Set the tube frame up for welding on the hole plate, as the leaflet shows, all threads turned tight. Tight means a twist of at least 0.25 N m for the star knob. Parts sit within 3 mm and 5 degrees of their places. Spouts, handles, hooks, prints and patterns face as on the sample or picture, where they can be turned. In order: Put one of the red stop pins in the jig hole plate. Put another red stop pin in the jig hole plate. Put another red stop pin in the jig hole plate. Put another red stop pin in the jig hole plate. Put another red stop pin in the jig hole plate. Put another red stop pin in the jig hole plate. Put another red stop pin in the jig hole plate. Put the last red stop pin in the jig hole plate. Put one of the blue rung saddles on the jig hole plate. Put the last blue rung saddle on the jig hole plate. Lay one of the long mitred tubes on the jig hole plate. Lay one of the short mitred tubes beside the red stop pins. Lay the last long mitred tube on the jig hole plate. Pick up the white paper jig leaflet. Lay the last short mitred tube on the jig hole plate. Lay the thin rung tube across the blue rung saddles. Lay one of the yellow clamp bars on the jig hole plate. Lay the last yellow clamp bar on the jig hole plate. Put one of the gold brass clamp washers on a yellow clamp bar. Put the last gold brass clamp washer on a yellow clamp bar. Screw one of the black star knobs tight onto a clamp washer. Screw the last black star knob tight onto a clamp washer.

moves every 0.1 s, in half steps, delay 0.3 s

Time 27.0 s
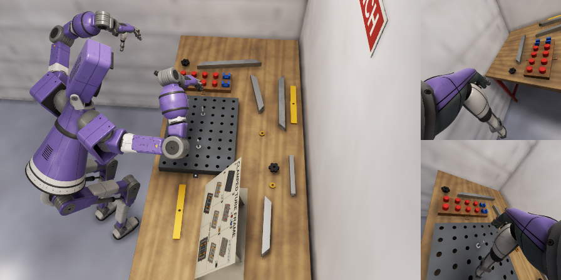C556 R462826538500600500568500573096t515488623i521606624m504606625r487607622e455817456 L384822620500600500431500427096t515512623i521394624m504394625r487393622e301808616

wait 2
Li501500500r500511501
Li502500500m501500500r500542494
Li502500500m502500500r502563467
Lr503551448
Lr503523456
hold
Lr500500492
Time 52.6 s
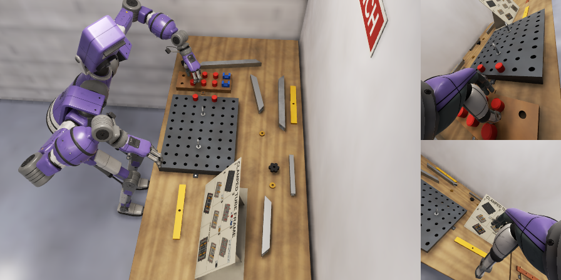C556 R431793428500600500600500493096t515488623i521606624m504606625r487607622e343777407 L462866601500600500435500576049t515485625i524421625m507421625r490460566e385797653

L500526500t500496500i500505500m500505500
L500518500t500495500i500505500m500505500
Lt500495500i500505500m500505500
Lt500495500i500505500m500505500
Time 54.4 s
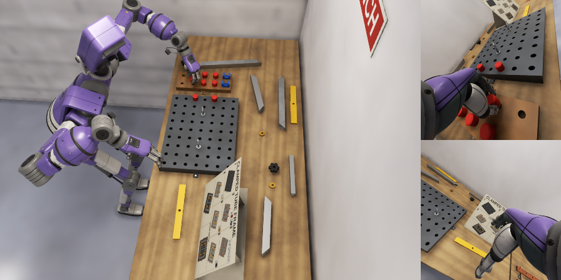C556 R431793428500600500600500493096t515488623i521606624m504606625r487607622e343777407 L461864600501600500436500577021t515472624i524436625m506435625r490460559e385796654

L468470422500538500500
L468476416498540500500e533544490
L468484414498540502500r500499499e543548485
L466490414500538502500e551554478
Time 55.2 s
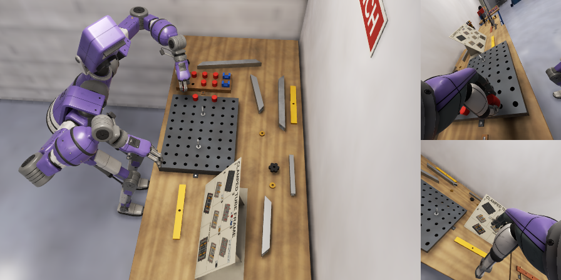C556 R431793428500600500600500493096t515488623i521606624m504606625r487607622e344778407 L449854570500600500477500597021t515472624i524436625m506435625r490457556e397810649

L470526424
L478530445
L486528471
L495522488
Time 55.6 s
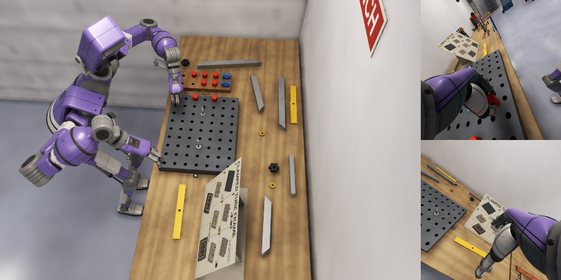C556 R431793428500600500600500493096t515488623i521606624m504606625r487607622e344778407 L442857551500600500481500598021t515472624i524436625m506435625r490457556e407821641

L498514496
hold
hold
hold
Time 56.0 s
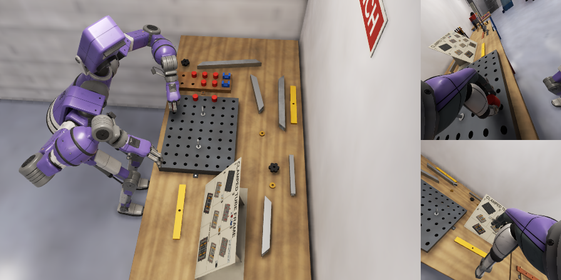C556 R431793428500600500600500493096t515488623i521606624m504606625r487607622e344778407 L440862547500600499481501598021t515472624i524436625m506435625r490457556e408826638

hold
L500500502
L500502502
L500506502
L500510500
L500512500
L500512500
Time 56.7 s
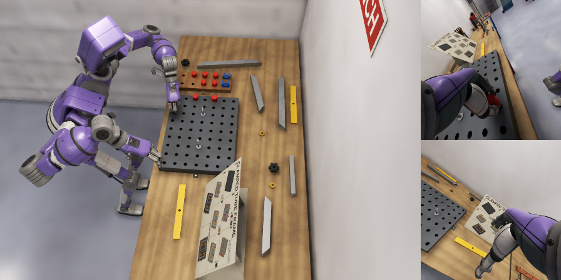C556 R431793428500600500600500493096t515488623i521606624m504606625r487607622e344778407 L440863547500600499481501598021t515472624i524436625m506435625r490457556e407826638

L500512500
L500512500
L500510500
L500510500
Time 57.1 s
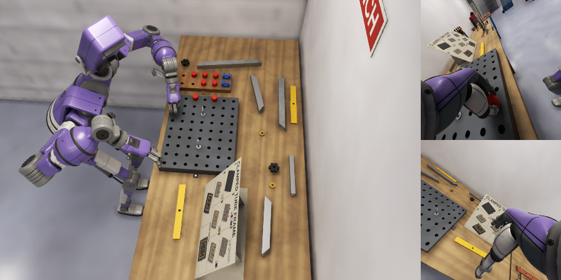C556 R431793428500600500600500493096t515488623i521606624m504606625r487607622e344778407 L440866548500600499481501598021t515472624i524436625m506435625r490457556e406826638

L500510500
L500512500
L500510500
L500506500
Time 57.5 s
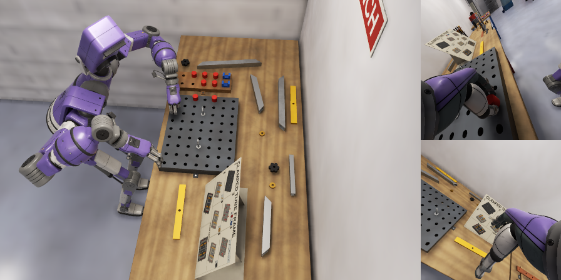C556 R431793428500600500600500493096t515488623i521606624m504606625r487607622e344778407 L440868548500600499481501598021t515472624i524436625m506435625r490457556e406827638

hold
hold
Lt500490498i499505499m500505499
L500498500t500499500i500500501m500501500
L500492500t500501500i500499500m500499500
